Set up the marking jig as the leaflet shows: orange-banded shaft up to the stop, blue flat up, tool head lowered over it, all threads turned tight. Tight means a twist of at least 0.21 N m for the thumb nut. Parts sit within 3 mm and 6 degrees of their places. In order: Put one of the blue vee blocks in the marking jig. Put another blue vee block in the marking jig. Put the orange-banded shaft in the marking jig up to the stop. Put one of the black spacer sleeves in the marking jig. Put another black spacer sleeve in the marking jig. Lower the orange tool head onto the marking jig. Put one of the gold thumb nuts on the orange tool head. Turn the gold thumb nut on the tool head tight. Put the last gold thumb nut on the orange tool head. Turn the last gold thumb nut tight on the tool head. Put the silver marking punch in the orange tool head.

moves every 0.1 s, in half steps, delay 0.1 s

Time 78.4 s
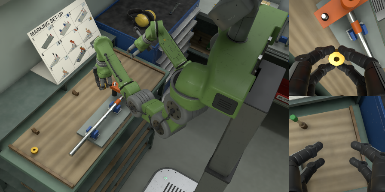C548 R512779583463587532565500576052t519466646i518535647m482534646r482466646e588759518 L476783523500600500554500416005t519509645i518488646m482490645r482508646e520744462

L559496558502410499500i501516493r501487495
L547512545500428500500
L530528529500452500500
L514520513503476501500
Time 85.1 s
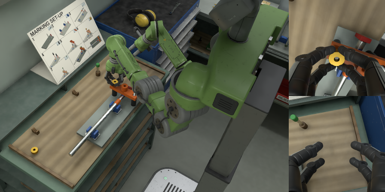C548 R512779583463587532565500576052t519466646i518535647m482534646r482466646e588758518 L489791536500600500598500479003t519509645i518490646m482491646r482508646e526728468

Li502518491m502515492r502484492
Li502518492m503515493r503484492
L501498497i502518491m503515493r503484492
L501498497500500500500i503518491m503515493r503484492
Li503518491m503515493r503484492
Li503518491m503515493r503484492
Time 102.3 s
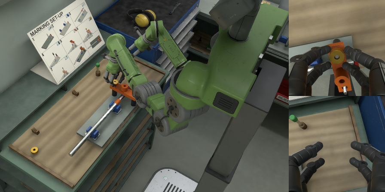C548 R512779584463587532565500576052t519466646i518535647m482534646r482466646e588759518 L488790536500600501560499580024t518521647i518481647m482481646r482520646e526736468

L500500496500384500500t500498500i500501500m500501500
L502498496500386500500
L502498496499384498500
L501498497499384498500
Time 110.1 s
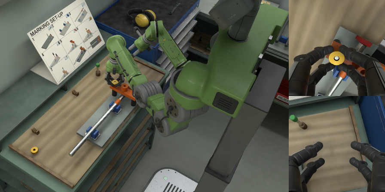C548 R512779583463587532565500576052t519466646i518535647m482534646r482466646e588759518 L489792536500600501600500493010t520512646i518486647m482489646r482510646e526735468

L501492497500396500500t499506500i500495499m500494499r500507500
L501494497500386500500t499507501i500494500m500493500r500509501
L502498496499384498500i500496501r500507502
L501500497499384498500t500502500i500499500m500497501r500503501
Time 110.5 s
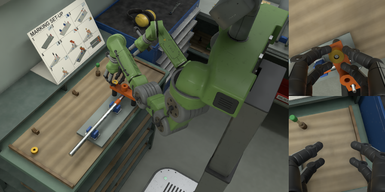C548 R512779583463587532565500576052t519466646i518535647m482534646r482466646e588758518 L489790536500600501576500565021t519518646i518481646m482483646r482517646e526737468

L501500497500384500500i500501500
L501498497500384500500t500499500
L501498495500384500500
L502498496500386500500
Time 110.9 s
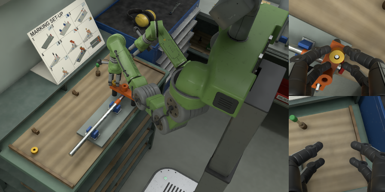C548 R512779583463587532565500576052t519466646i518535647m482534646r482466646e588759518 L489790536500600500498500600022t519519646i518481646m482481646r482519646e525741469

L501500497500386500500
L501498497500384500500
L501500497499384498500
L501498497500384500500
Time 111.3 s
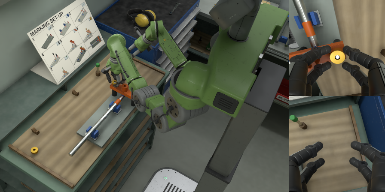C548 R512779583463587532565500576052t519466646i518535647m482534646r482466646e588759518 L489790536500600500422500562021t519519647i518481646m482481646r482519646e525743469

L501498497500384500500
L501500497500386500500
L501498497500386500500
L501498497500386500500
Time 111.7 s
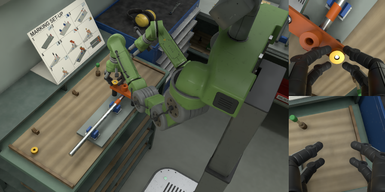C548 R512779583463587532565500576052t519466646i518535647m482534646r482466646e588759518 L489791536500600500402500479021t519519647i518482646m482481646r482519646e525746470

L501498497502384499500
L502500496501384497500
L501498497499386498500
L501498497500386500500
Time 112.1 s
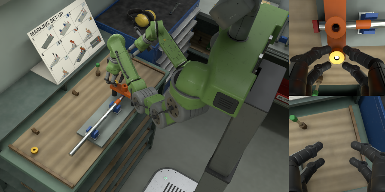C548 R512779583463587532565500576052t519466646i518535647m482534646r482466646e588759518 L489790536500600500453501411021t519519647i518482646m482481646r482519646e525748470

L501498497500384500500
L501498497500384500500
L501498497500386500500
L501498497500386500500
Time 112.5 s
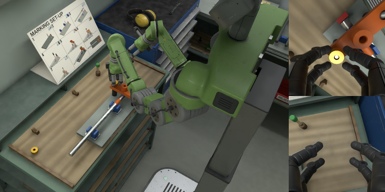C548 R512779583463587532565500576052t519466646i518535647m482534646r482466646e588759518 L489790536500600500538500408021t519519647i518482646m482481646r482519646e524749471

L501500495500384500500
L502502496502384499500
L501502497502410499500
L501500497500458500500
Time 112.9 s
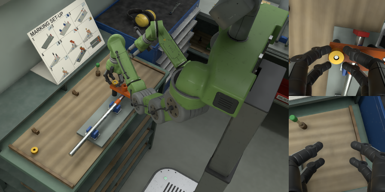C548 R512779583463587532565500576052t519466646i518535647m482534646r482466646e588759518 L489791536500600501595500468021t519519647i518482646m482481646r482519646e524750471

hold
hold
L502502496t500497500i500502500m500502500r500499500
L502506496500504500500t500495500i500504500m500505500r500496500
L502506496t500495500r500497501
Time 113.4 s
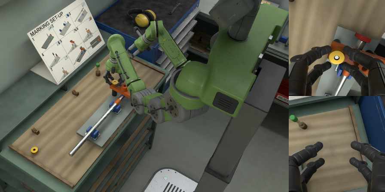C548 R512779583463587532565500576052t519466646i518535647m482534646r482466646e588759518 L489791536500600500598500478020t519518647i518482646m482481646r482517646e524750471

L501504497501512502500t500495500i500504500m500505500r500497501
L501500497501548502500t500495500i500504500m500505500r500496501
L501498497500586500500t500499500i500504500m500499500r500495500
L501498497500604500500t500499500i500501500m500501500r500498500
